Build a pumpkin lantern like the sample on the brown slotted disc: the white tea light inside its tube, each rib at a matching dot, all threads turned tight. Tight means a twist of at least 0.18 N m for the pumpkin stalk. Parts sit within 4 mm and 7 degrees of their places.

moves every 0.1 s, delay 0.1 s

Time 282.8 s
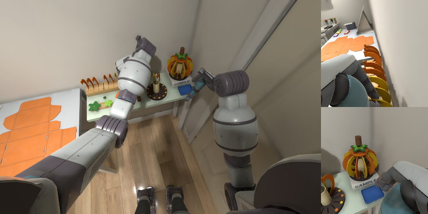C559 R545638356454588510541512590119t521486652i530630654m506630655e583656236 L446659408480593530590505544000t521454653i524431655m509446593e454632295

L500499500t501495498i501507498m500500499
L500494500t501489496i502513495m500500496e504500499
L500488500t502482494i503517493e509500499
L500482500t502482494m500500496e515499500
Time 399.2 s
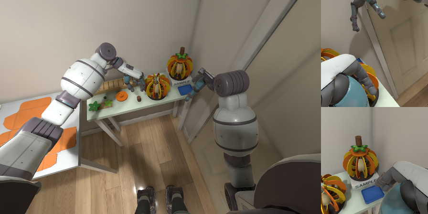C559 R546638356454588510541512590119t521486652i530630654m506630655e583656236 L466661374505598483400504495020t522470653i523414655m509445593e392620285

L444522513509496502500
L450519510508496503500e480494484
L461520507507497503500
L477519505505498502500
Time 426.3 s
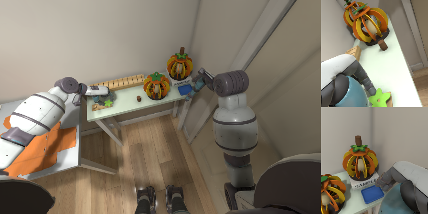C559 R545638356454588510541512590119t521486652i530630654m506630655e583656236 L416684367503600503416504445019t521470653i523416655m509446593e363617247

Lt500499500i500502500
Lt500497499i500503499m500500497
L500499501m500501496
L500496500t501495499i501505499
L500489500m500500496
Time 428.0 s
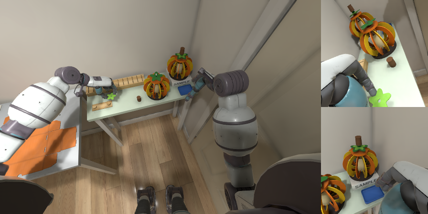C559 R546638356454588510541512590119t521486652i530630654m506630655e583656236 L429667371503600503417504444017t522469653i523418655m509446586e364615253

L553472519500499500500
L552471520500499499500
L551469522500498499500
L550468522
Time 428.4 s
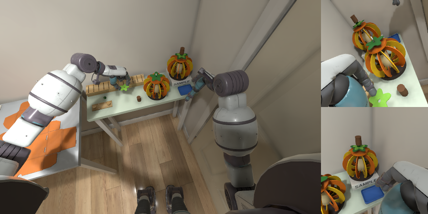C559 R545638356454588510541512590119t521486652i530630654m506630655e583656236 L451655379503600503418504443017t522469653i523418655m509446586e374618267

L552471521501498500500
L553475519
L555481516500499500500
L554485513500499500500
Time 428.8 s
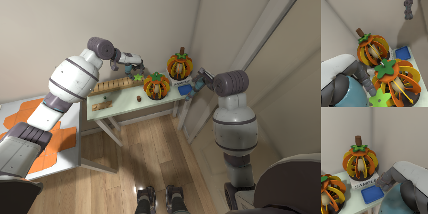C559 R545638356454588510541512590119t521486652i530630654m506630655e583656236 L472643388504600503420505440017t522469653i523418655m509446586e387619282

L548490509
L539494507501499500500
L526499505
L515504502500499499500
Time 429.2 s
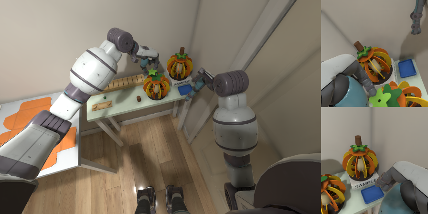C559 R545638356454588510541512590119t521486652i530630654m506630655e583656236 L492638392503600503421504439017t522469653i523418655m509446586e400619293

L505505501
L501504500
L500503500
L500503500
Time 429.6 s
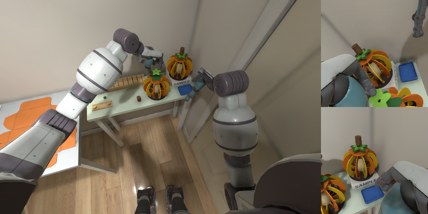C559 R545638356454588510541512590119t521486652i530630654m506630655e583656236 L497640393504600503421505439017t522469653i523418655m509446586e403620294

hold
hold
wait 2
L499501500
L499503500
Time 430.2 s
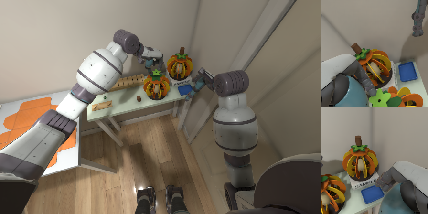C559 R545638356454588510541512590119t521486652i530630654m506630655e583656236 L497640393504600503421505439017t522469653i523418655m509446586e403620294

L499504500
L500504500
L500503500
L500503500
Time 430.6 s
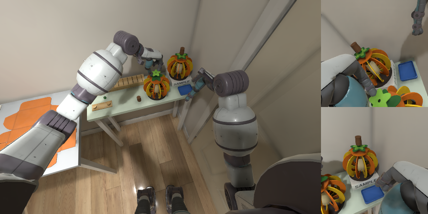C559 R545638356454588510541512590119t521486652i530630654m506630655e583656236 L496642393504600503421505439017t522469653i523418655m509446586e403621293

L500503500
L500505500
L500506500
L500506500
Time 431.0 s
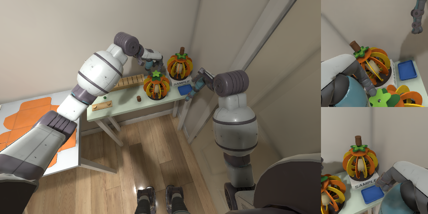C559 R545638356454588510541512590119t521486652i530630654m506630655e583656236 L496643393504600503421505439017t522469653i523418655m509446586e403621293

L500505500
L500506500
L500506500
L500504500
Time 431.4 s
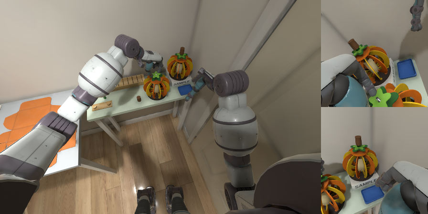C559 R545638356454588510541512590119t521486652i530630654m506630655e583656236 L496646393504600503421505439017t522469653i523418655m509446586e404622292

hold
hold
hold
Li500504499
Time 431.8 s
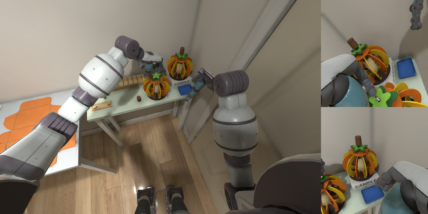C559 R545638356454588510541512590119t521486652i530630654m506630655e583656236 L496647393504600503421505439017t522469653i523418655m509446586e404622292

Lt500498500i500502500
Lt500501500i500499500
hold
Lt500501500i500499500
Lt500501500i500499500
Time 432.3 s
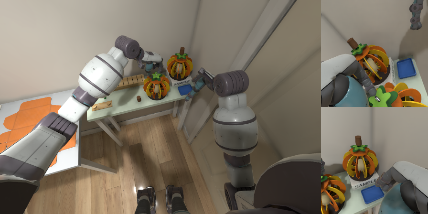C559 R545638356454588510541512590119t521486652i530630654m506630655e583656236 L496647393504600503421505439018t522470653i523417655m509446586e404622292

Lt500502500i500498500
Lt500505500i499494500m500500501
Lt500504500m500500503
Lt500502500
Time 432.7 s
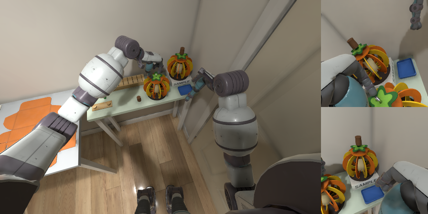C559 R545638356454588510541512590119t521486652i530630654m506630655e583656236 L496647393504600503421505439021t521472653i523415655m509446586e404622292

Lt500499500m500500503
Lm500500503
hold
Lm500500503
L500499500i500500499
L500490500
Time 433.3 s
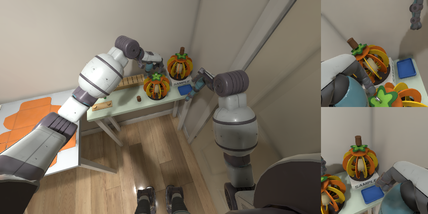C559 R545638356454588510541512590119t521486652i530630654m506630655e583656236 L496647393504600503421505439024t521473653i522410655m509446591e404622292

L500480500m500499501
L498476500
L494481499500501500500
L481493498500503500500t500496500i500503500
